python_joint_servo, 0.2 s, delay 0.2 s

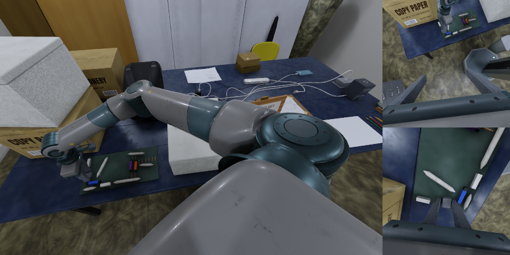R joints 76 -1 -103 69 -101 65 8, 628 136 777, 6 14 -99, -91 42 0, 36. L joints 108 95 -83 137 108 -90 -1, 373 415 1113, 21 -22 -95, -71 -70 0, 128. Torso joints 730. Base. Head -45 52. Camera 108 -50 1448, 44 -44 -78, -70 -71 0
right.servo_j([1.327, -0.019, -1.791, 1.207, -1.757, 1.133, 0.144])
right.gripper.move(0.036)
left.servo_j([1.891, 1.650, -1.452, 2.383, 1.883, -1.579, -0.012])
left.gripper.move(0.128)
torso.move(0.730)
base.move(0.000, 0.000, 0.000)
head.move(-0.779, 0.901)

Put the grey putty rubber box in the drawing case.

right.servo_j([1.326, -0.019, -1.792, 1.206, -1.756, 1.135, 0.144])
right.gripper.move(0.024)
head.move(-0.776, 0.899)
